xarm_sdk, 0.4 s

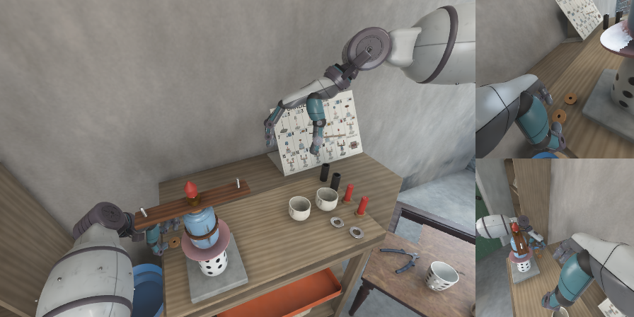R 689 -213 346, -20 38 -90, 88 47 0, 88, tips 21 3 153, 34 112 154, 9 112 154. L 879 136 36, -13 -11 -99, -62 78 0, 28, tips 25 -24 133, 24 -92 135, 9 -54 93. Camera 374 142 652, 69 -41 -59, -57 -82 -10
right.set_servo_cartesian([689.2, -212.7, 346.4, -179.9, -25.2, 118.0])
right.set_gripper_position(632)
right.move_thumb(20.8, 3.4, 153.0)
right.move_index(33.9, 112.3, 154.2)
right.move_middle(9.1, 112.1, 154.2)
left.set_servo_cartesian([879.3, 136.2, 35.9, -179.8, -9.8, -141.6])
left.set_gripper_position(201)
left.move_thumb(24.5, -24.5, 133.4)
left.move_index(24.5, -91.7, 135.3)
left.move_middle(8.5, -54.3, 92.9)

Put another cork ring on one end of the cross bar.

right.set_servo_cartesian([689.1, -212.6, 346.7, -179.9, -25.2, 118.0])
right.set_gripper_position(633)
right.move_thumb(20.9, 3.3, 153.0)
right.move_index(33.9, 112.5, 154.2)
right.move_middle(9.1, 112.3, 154.2)
left.set_servo_cartesian([875.0, 131.6, 9.9, -179.7, -9.8, -141.6])
left.set_gripper_position(202)
left.move_thumb(24.6, -24.2, 133.3)
left.move_index(24.5, -91.7, 135.5)
left.move_middle(8.5, -54.4, 93.3)
